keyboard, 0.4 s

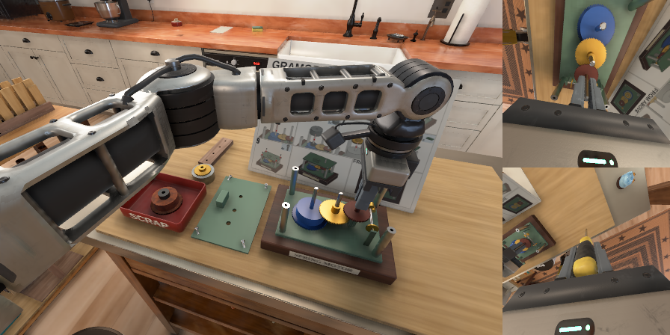R 461 131 146, 2 100 1, 84 -1 -54, 29. L 205 328 287, 0 100 0, 30 0 95, 8. Base. Head 18 41. Camera 458, 0 66 75, 100 0 0

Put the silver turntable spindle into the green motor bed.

R> x10 L> a1 f7 x8
